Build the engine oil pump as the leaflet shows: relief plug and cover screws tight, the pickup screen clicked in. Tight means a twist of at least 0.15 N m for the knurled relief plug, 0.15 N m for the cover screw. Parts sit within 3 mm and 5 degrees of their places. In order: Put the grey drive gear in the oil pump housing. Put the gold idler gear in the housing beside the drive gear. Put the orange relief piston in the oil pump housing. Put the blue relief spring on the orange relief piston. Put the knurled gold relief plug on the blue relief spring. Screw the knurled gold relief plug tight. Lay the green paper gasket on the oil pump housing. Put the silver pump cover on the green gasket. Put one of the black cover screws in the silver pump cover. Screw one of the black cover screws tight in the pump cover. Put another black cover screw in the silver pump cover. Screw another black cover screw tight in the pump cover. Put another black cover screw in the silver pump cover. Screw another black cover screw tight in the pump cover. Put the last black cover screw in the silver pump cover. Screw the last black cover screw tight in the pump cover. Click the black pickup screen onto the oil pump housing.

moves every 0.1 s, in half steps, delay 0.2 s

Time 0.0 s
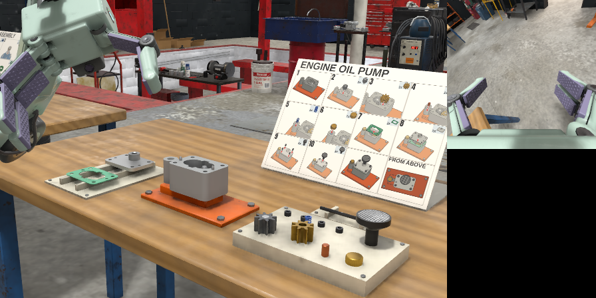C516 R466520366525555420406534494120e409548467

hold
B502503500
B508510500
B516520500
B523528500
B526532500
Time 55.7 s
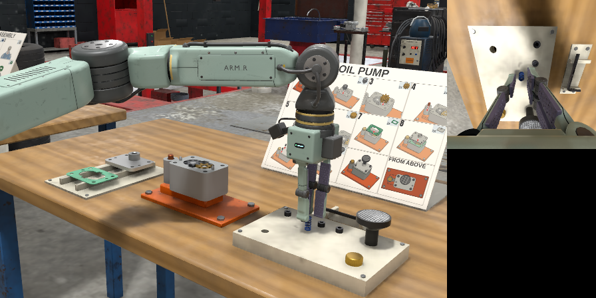C516 R537584465500600500566500575022e447527479

hold
R500500500500500500484
hold
hold
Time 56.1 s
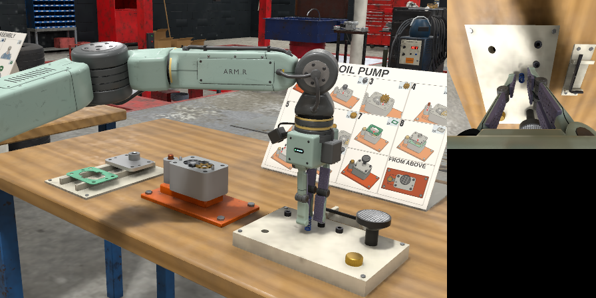C516 R537584465500600500566500575022e447527479

hold
hold
hold
hold
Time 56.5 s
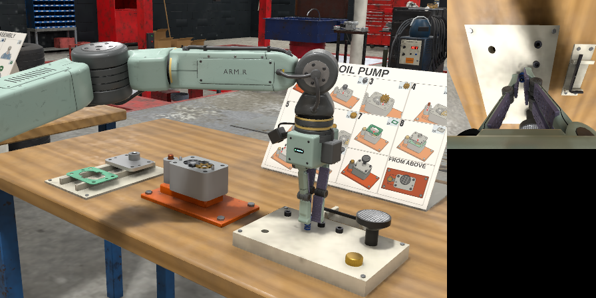C516 R537584465500600500566500575008e447527479

R500500500500500500497
hold
hold
hold
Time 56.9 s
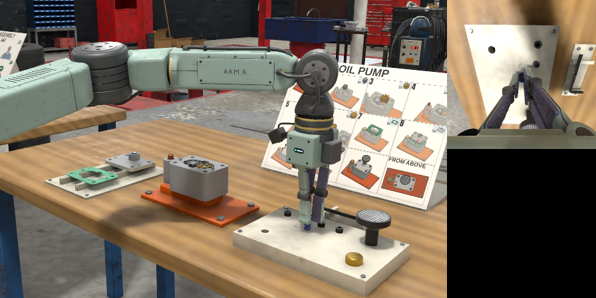C516 R537584465500600500566500575008e447527479

hold
R498478501
R494454505
R475434523
R453426544e455462518
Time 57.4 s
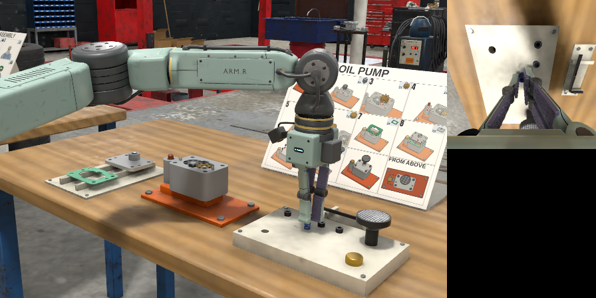C516 R537581466500600500566500575008e447525478

R431442564e429466530
R416464574e415480535
R411478580e411490534
R406476584e407492529
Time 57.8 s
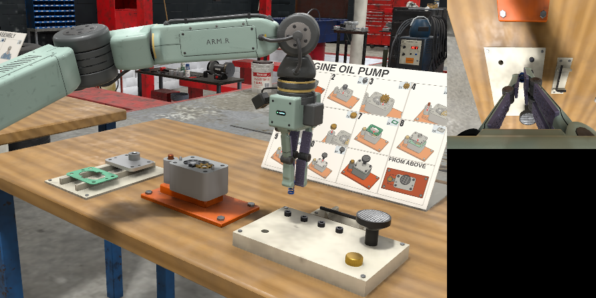C516 R525569476500600500566500575008e433519484

R408478583e412494522
R409478582e416494517
R409480582e419494512
R409478582e421494508
